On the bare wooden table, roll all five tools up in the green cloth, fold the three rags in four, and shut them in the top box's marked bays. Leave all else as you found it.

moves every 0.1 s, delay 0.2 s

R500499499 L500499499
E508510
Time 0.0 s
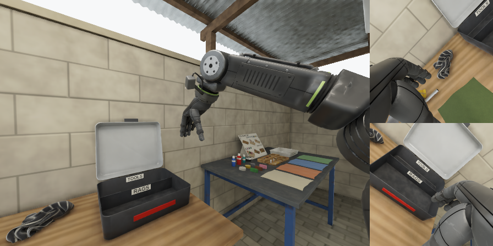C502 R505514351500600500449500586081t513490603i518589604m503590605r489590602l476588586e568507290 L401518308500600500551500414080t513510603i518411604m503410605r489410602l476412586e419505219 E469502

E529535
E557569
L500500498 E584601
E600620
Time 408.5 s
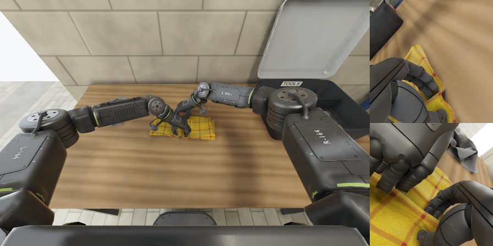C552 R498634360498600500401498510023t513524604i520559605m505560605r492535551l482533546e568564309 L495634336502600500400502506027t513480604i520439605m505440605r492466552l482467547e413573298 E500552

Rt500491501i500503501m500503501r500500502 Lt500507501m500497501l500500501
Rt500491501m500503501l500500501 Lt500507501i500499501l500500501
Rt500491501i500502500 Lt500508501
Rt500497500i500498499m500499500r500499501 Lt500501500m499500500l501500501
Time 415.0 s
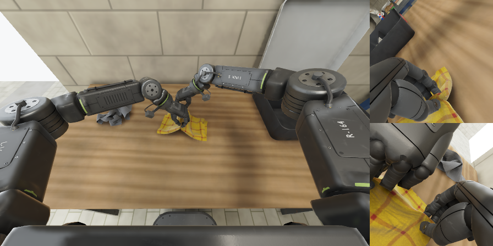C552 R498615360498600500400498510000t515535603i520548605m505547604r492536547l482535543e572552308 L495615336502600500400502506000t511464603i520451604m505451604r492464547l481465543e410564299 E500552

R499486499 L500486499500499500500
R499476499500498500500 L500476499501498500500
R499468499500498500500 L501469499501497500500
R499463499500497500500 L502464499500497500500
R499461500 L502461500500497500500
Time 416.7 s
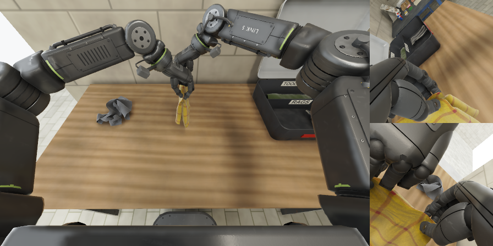C552 R498575361498600501400498501000t515535603i519548605m505547604r492536547l482535543e570533306 L498575337501600500400501495000t511464603i520451604m505451604r492464547l481465543e412544300 E500552

R502484499 L503485499500499500500
L502492499
hold
hold
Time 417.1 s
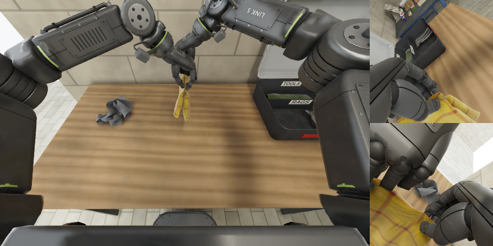C552 R499566362498600501400498499000t515535603i519548605m505547604r492536547l482535543e569530306 L499566337502600500400502493000t511464603i520451604m505451604r492464547l481465543e414540301 E500552

hold
hold
hold
hold
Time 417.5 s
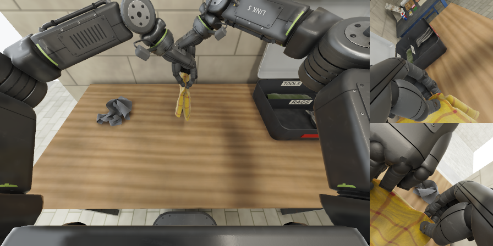C552 R499565362498600501400498499000t515535603i519548605m505547604r492536547l482535543e569529306 L500565337502600500400502492000t511464603i520451604m505451604r492464547l481465543e414539301 E500552

hold
hold
hold
hold
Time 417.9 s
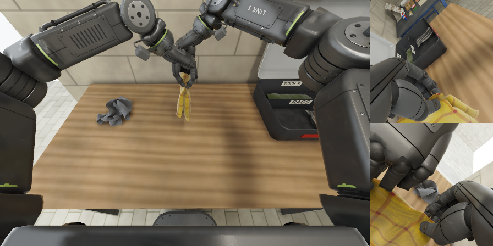C552 R499565362498600501400498499000t515535603i519548605m505547604r492536547l482535543e569529306 L500565337502600500400502492000t511464603i520451604m505451604r492464547l481465543e414539301 E500552

hold
hold
hold
hold
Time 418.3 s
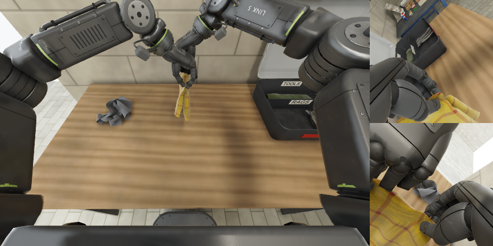C552 R499565362498600501400498499000t515535603i519548605m505547604r492536547l482535543e569529306 L500566337502600500400502492000t511464603i520451604m505451604r492464547l481465543e414539301 E500552

hold
hold
hold
hold
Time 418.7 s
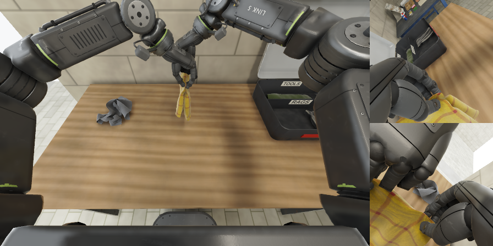C552 R499565362498600501400498499000t515535603i519548605m505547604r492536547l482535543e569529306 L500566337502600500400502492000t511464603i520451604m505451604r492464547l481465543e414539301 E500552

hold
hold
hold
hold
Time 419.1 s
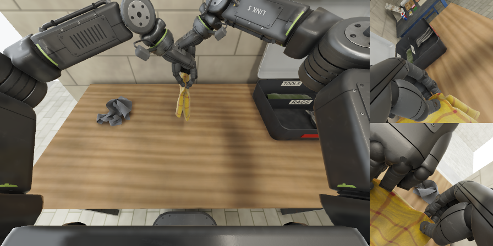C552 R499565362498600501400498499000t515535603i519548605m505547604r492536547l482535543e569529306 L500566337502600500400502492000t511464603i520451604m505451604r492464547l481465543e414539301 E500552

hold
hold
hold
hold
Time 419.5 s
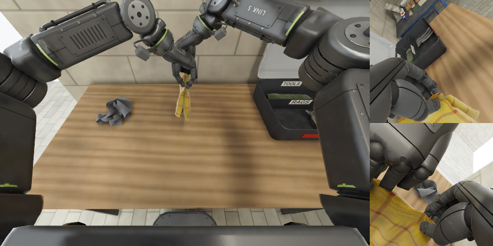C552 R499565362498600501400498499000t515535603i519548605m505547604r492536547l482535543e569529306 L500566337502600500400502492000t511464603i520451604m505451604r492464547l481465543e414539301 E500552

hold
hold
B500497500
B500490500
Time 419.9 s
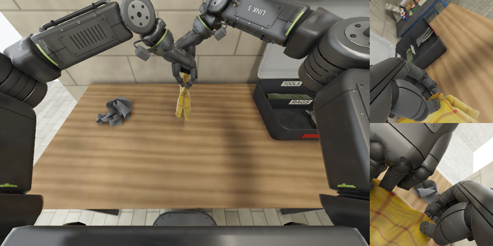C552 R499565362498600501400498499000t515535603i519548605m505547604r492536547l482535543e569529306 L500566337502600500400502492000t511464603i520451604m505451604r492464547l481465543e414539301 E500552

B500481500
B500472500
B500464500
B499456500
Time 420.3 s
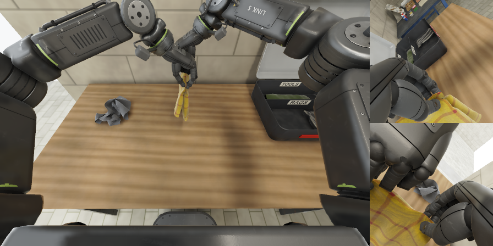C552 R500565362499600501400499499000t515535603i519548605m505547604r492536547l482535543e570529306 L500566337502600500400502492000t511464603i520451604m505451604r492464547l481465543e415539301 E500552

B499449500
B499443500
B500438500
B500435499
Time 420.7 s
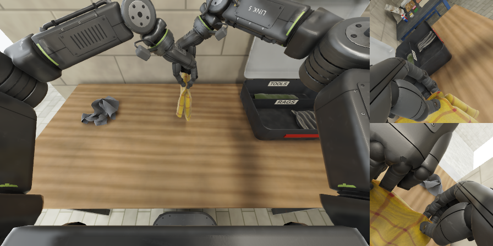C552 R500565362499600501400499499000t515535603i519548605m505547604r492536547l482535543e570529306 L500566337502600500400502492000t511464603i520451604m505451604r492464547l481465543e415539301 E500552

B500432499
B499430500
B499430500
B499431500
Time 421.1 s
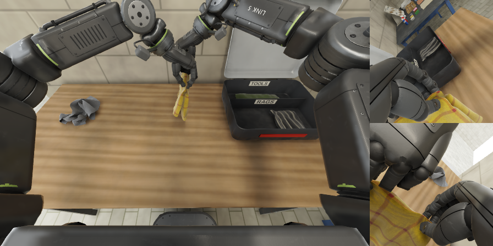C552 R500565362498600501400498499000t515535603i519548605m505547604r492536547l482535543e569529306 L500566337502600500400502492000t511464603i520451604m505451604r492464547l481465543e414539301 E500552

B500433500
B500437500
B499441499
B499447500
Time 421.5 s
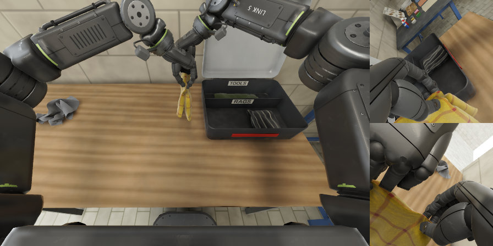C552 R499565362498600501400498499000t515535603i519548605m505547604r492536547l482535543e568529306 L500565337501600500400501492000t511464603i520451604m505451604r492464547l481465543e413539301 E500552

B500453500
B500460500
B500468500
B500477500
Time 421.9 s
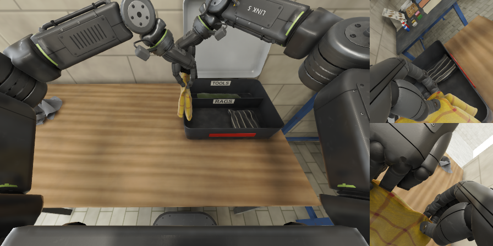C552 R499565362498600501400498499000t515535603i519548605m505547604r492536547l482535543e568529306 L499565337501600500400501492000t511464603i520451604m505451604r492464547l481465543e413539301 E500552

B500486500
hold
hold
hold
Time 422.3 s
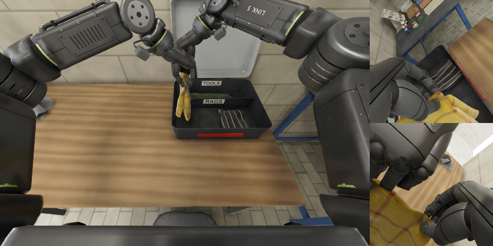C552 R499565362498600501400498499000t515535603i519548605m505547604r492536547l482535543e567529306 L499566337501600500400501492000t511464603i520451604m505451604r492464547l481465543e412539301 E500552

hold
hold
hold
hold
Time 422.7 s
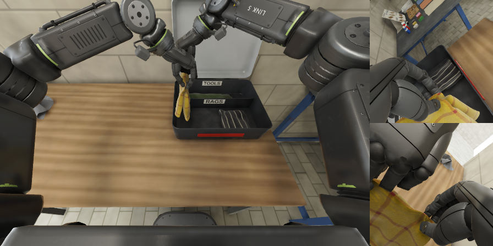C552 R500565362499600501400499499000t515535603i519548605m505547604r492536547l482535543e569529306 L500566337502600500400502492000t511464603i520451604m505451604r492464547l481465543e414539301 E500552

hold
hold
hold
hold
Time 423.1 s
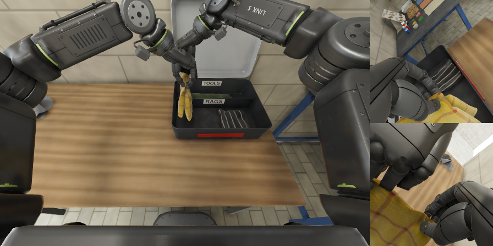C552 R499565362498600501400498499000t515535603i519548605m505547604r492536547l482535543e569529306 L500566337502600500400502492000t511464603i520451604m505451604r492464547l481465543e414539301 E500552

hold
hold
hold
hold
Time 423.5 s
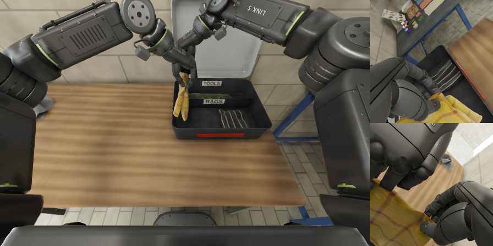C552 R499565362498600501400498499000t515535603i519548605m505547604r492536547l482535543e569529306 L500566337502600500400502492000t511464603i520451604m505451604r492464547l481465543e414539301 E500552

hold
hold
hold
hold
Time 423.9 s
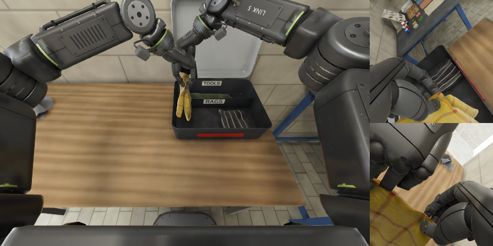C552 R499565362498600501400498499000t515535603i519548605m505547604r492536547l482535543e569529306 L500566337502600500400502492000t511464603i520451604m505451604r492464547l481465543e414539301 E500552

hold
hold
hold
hold
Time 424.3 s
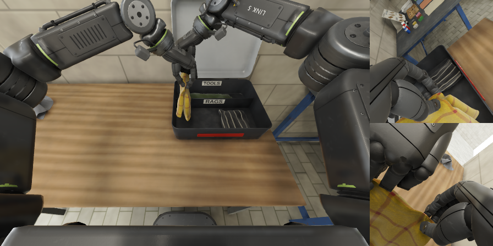C552 R499565362498600501400498499000t515535603i519548605m505547604r492536547l482535543e569529306 L500566337502600500400502492000t511464603i520451604m505451604r492464547l481465543e414539301 E500552

hold
hold
hold
hold
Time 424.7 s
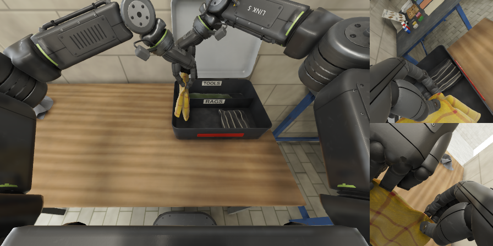C552 R499565362498600501400498499000t515535603i519548605m505547604r492536547l482535543e569529306 L500566337502600500400502492000t511464603i520451604m505451604r492464547l481465543e414539301 E500552

hold
hold
hold
hold
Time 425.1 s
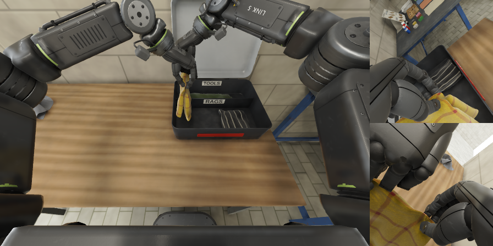C552 R499565362498600501400498499000t515535603i519548605m505547604r492536547l482535543e569529306 L500566337502600500400502492000t511464603i520451604m505451604r492464547l481465543e414539301 E500552

hold
hold
hold
hold
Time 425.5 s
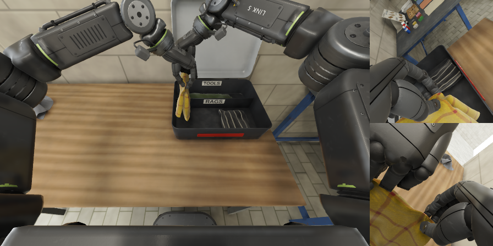C552 R499565362498600501400498499000t515535603i519548605m505547604r492536547l482535543e569529306 L500566337502600500400502492000t511464603i520451604m505451604r492464547l481465543e414539301 E500552

hold
hold
hold
hold
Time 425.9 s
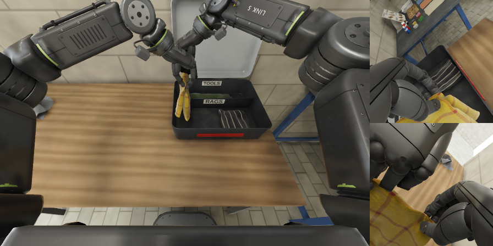C552 R499565362498600501400498499000t515535603i519548605m505547604r492536547l482535543e569529306 L500566337502600500400502492000t511464603i520451604m505451604r492464547l481465543e414539301 E500552

hold
hold
hold
hold
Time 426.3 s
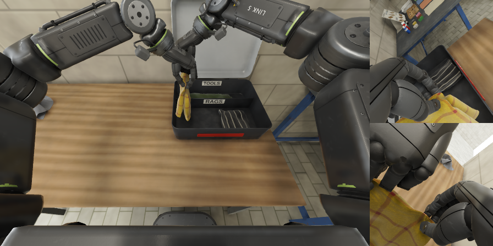C552 R499565362498600501400498499000t515535603i519548605m505547604r492536547l482535543e569529306 L500566337502600500400502492000t511464603i520451604m505451604r492464547l481465543e414539301 E500552

hold
hold
R500505500 L500505500
R500512502 L500512502
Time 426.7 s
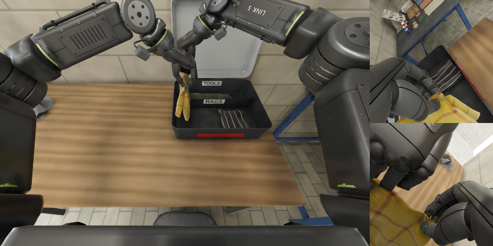C552 R499565362498600501400498499000t515535603i519548605m505547604r492536547l482535543e569529306 L500566337502600500400502492000t511464603i520451604m505451604r492464547l481465543e414539301 E500552

R500522504 L500522504
R500529505 L500529505
R499534505 L499534505
R499536504 L499535504
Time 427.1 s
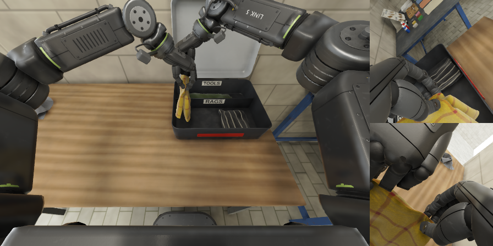C552 R499568363498600501400498499000t515535603i519548605m505547604r492536547l482535543e568531306 L500569338502600500400502492000t511464603i520451604m505451604r492464547l481465543e414541301 E500552

R498537502 L498536502
R497537500500500500500 L497537500e496518499
R497536499 L497537499e496516499
R499535498 L499535498
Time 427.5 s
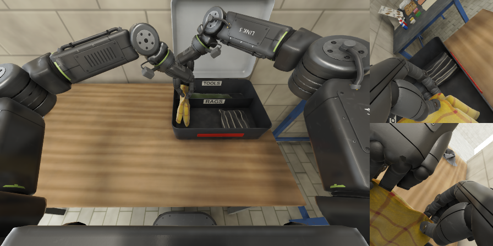C552 R499580364498600500400498499000t515535603i519548605m505547604r492536547l482535543e568537308 L499580340502600500400502492000t511464603i520451604m505451604r492464547l481465543e413547301 E500552

R508531498 L508531498
R519527499 L519527499
R528524499 L528524499
R532522499 L532522499
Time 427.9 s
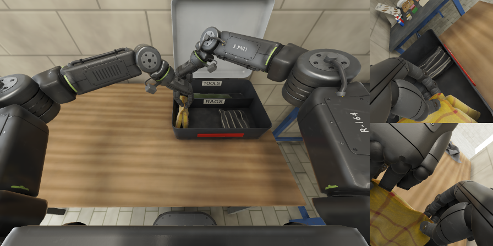C552 R499592364498600500400498499000t515535603i519548605m505547604r492536547l482535543e568543309 L499592340502600500400502492000t511464603i520451604m505451604r492464547l481465543e413552301 E500552

R532521499 L532521498
R531521498 L531521498
R530521498 L530521499e528509509
R530522499 L529522499e528509508
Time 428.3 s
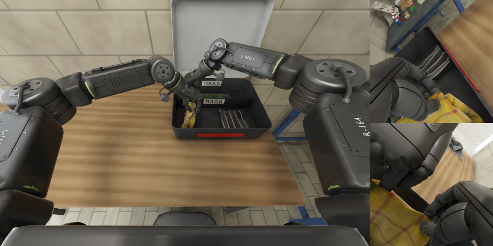C552 R508599364498600500400498499000t515535603i519548605m505547604r492536547l482535543e575547307 L508599340501600500400501492000t511464603i520451604m505451604r492464547l481465543e419556304 E500552

R529524499 L529524499
R528525499 L528525499
R526527499 L526527499
R525527499 L524527499
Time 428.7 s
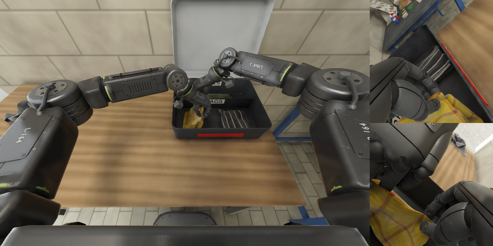C552 R517607365498600500400498499000t515535603i519548605m505547604r492536547l482535543e580551305 L518607340501600500400501492000t511464603i520451604m505451604r492464547l481465543e428559307 E500552

R523528499 L523528499
R522529498 L522529498
R520530498 L521530498
R519530499 L519530498
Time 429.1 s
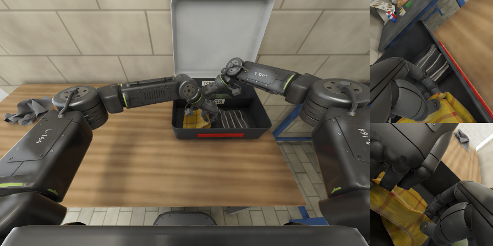C552 R526616365498600500400498499000t515535603i519548605m505547604r492536547l482535543e584556304 L526616340501600500400501492000t511464603i520451604m505451604r492464547l481465543e436564308 E500552

R515526499 L515526499e519513498
R511520499 L510521499
R506512498 L505512499
L502506498
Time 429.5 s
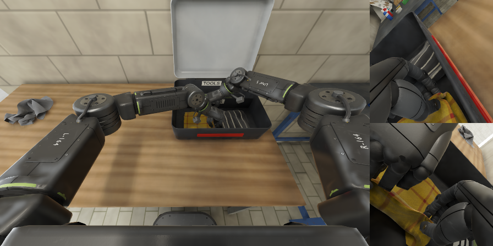C552 R532625365498600500400498499000t515535603i519548605m505547604r492536547l482535543e585561303 L532625340501600500400501492000t511464603i520451604m505451604r492464547l481465543e443569308 E500552

hold
R499500499
L499499499
hold
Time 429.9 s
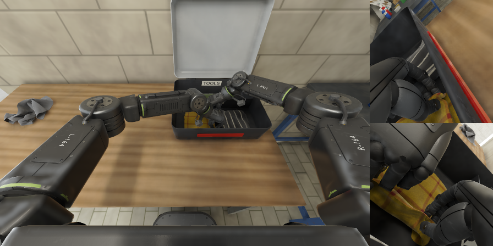C552 R534629365498600500400498499000t515535603i519548605m505547604r492536547l482535543e585563302 L534629340501600500400501492000t511464603i520451604m505451604r492464547l481465543e445570308 E500552

hold
hold
hold
R498499498 L498499499
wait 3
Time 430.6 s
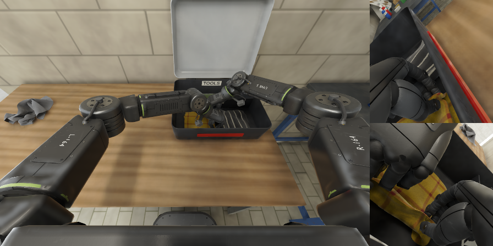C552 R534629365498600500400498499000t515535603i519548605m505547604r492536547l482535543e585563302 L534629340501600500400501492000t511464603i520451604m505451604r492464547l481465543e445570308 E500552

R499499499
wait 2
Rt500514494i499491496r500500501 Lt503489496i499505499m499507498r500499499
R500498499t499505498i500496498m500498499r500500503l500500501 L500499499t503491497i499504499m500506498
R501498499t498496501i500501500m500503501r500498506l500499504 L501498499t502495498i499502499m500504498r500501501l501500501
R502498499t497492501i500503500m500505501r500499504l501498506 L502498499t502502500i500499500m500500499r500502505l501501505
Rt497488501i500507500m500508501 Lt501511501i500494501m500494500r500502507l500501504
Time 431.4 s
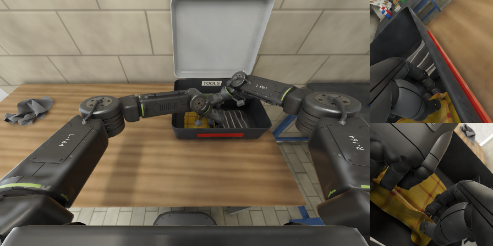C552 R533629365498600500400498499000t515535603i520548605m505547604r492536548l482535543e585563302 L534629340501600500400501492000t511464603i520452605m505452605r492463547l481465543e445570307 E500552

R502498498t499493501i500504500m500504501r500500502l500499503 L501499499t501509501i500497501m500497501r500501504l500501505
Rt500493501i500506501m500506501 L501499499t500512501i500493501m500492501
R502498498t500497500i500503500m500503500l500500501 Lt500505500i500498500m500497500r500500502l501501502
Rt500494500i500506500m500506500r500500502 L501498498t500508500i500493500m500493500l500500501
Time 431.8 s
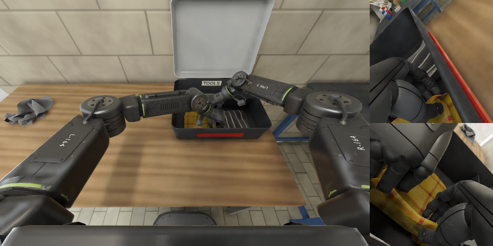C552 R534628365498600500400498499017t512525604i520554605m505554605r492534553l482533549e585563302 L534628340501600500400501492011t513472604i520448605m505448605r492466553l482466547e446570308 E500552

R502499499t500499500i500502500m500501500 L501498499t500502500i500498500m500498500l500500501
Rt500494500i500506500m500506500 L501498499t500506500i500493500m500494500r500500501
R501498499i500505500 L501499499t500505500i500494500m500495500
R501498499 Lm500495500
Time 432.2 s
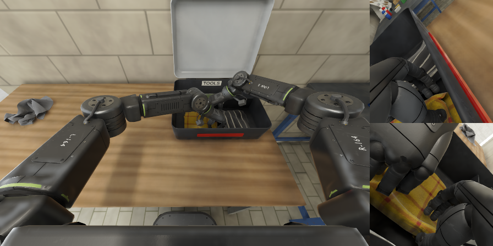C552 R535628365498600500400498499027t512520604i520559605m505559605r492534555l482533550e586563302 L535628340501600500400501492025t512480604i520442605m505442605r492466555l482467550e446570308 E500552

hold
hold
hold
hold
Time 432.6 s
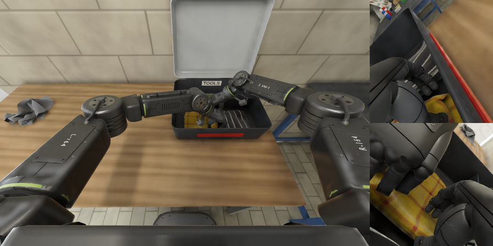C552 R535628365498600500400498499036t512516604i520564605m505564605r492534555l482533550e586562302 L535628340501600500400501492035t512484604i520436605m505436605r492466555l482467550e447570308 E500552

R500491498t500499500 L502490499500499500500t500501500
R502481498500501500500i500501500m500501500 L504480499t500502500i500499500m500499500
R504467498500503500500t500499500 L504466499501498500500
R506457497500504500500 L501456499501497499500
R506449496500506500500 L493449499500493499500e487470505
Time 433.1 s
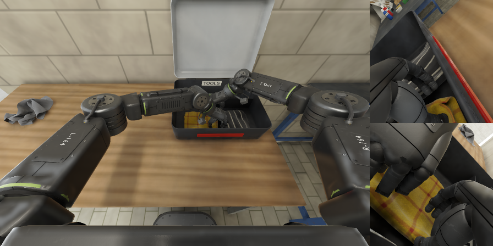C552 R536625365498600500400498500037t512515604i520564605m505564605r492534555l482533550e587561302 L536625340501600500400501491037t512485604i520436605m505436605r492466555l482467550e447569308 E500552

R507447495500508501500 L483447499500490499500e476468503
R506449494500509501500 L473449499500487499500e468465501
R505453493499510501500 L465453498500486499500
R504463493500510501500 L460463498500487498500
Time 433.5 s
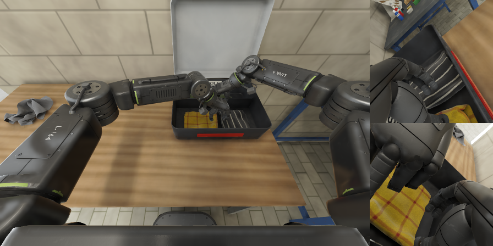C552 R538609364498600501400498507038t512515604i520565605m505565605r492534555l482533550e593553299 L534609341502600501401502484038t512486604i520435605m505435605r492466555l482467550e443560309 E500552

R504472493500509502500 L458472498500488498500
R504480493500509502500 L457480499500490499500
R504484493500508502500 L457484499500491499500
R504486493500508501500 L455487499500492499500
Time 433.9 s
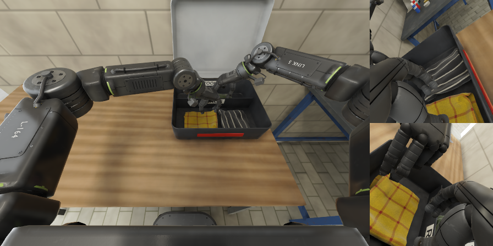C552 R540598362496600501402496517038t512514604i520565605m505565605r492534555l482533550e598546296 L522597341504600502405504470038t512486604i520435605m505435605r492466555l482467550e430552308 E500552

R504488492500508501500i500499500m500499500 L453489499500492499500t500499500i500501500e459494483
R503489492500508501500 L450490498500492500500m500501500e460492481
R503490492500507501500t500501500 L448490499500492500500
R503491492500507501500 L446491499500493500500
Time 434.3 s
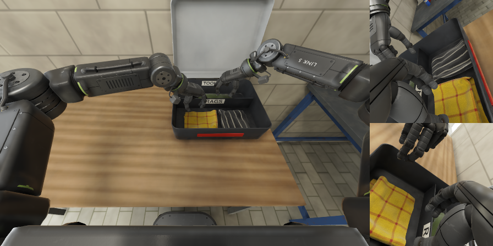C552 R542593360495600501404495526037t512514604i520564605m505564605r492534555l482533550e602544292 L508593341505600503408506461038t512486604i520436605m505435605r492466555l482467550e416549303 E500552

R503492492500507500500m500499500 L444492499500494499500
R503493491500507501500 L441494499500495499500
R502494491500506501500 L439495499500495500500
R502495491500506501500i500499500e507493491 L437496500500496500500t501495500i500503500m500502500
